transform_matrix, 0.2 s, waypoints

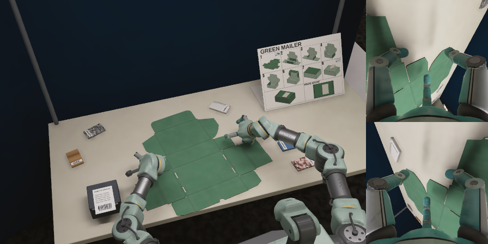R 780 -226 45, 68 14 -72, -68 49 -55, 82, tips 0 -49 146, 43 25 147, -42 24 146. L 758 192 43, 65 -5 -75, 64 57 52, 82, tips 0 49 147, 42 -26 146, -41 -24 147. Base. Camera -368 395 1409, 67 -22 -70, -35 -94 -4
right matrix: -0.278 -0.677 0.682 0.780 -0.860 0.492 0.137 -0.226 -0.428 -0.548 -0.718 0.045; gripper: 0.082; thumb: 0.000 -0.049 0.146; index: 0.043 0.025 0.147; middle: -0.042 0.024 0.146
left matrix: -0.398 0.643 0.654 0.758 0.823 0.565 -0.054 0.192 -0.405 0.517 -0.754 0.043; gripper: 0.082; thumb: 0.000 0.049 0.147; index: 0.042 -0.026 0.146; middle: -0.041 -0.024 0.147
base: 0.000 0.000 0.000

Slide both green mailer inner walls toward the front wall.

right matrix: -0.278 -0.677 0.681 0.782 -0.859 0.493 0.140 -0.225 -0.430 -0.547 -0.718 0.040; gripper: 0.086; thumb: 0.000 -0.048 0.146; index: 0.047 0.029 0.147
left matrix: -0.398 0.643 0.654 0.760 0.823 0.566 -0.055 0.192 -0.405 0.516 -0.755 0.039; gripper: 0.085; index: 0.046 -0.028 0.146; middle: -0.042 -0.024 0.147
base: 0.001 0.000 0.000
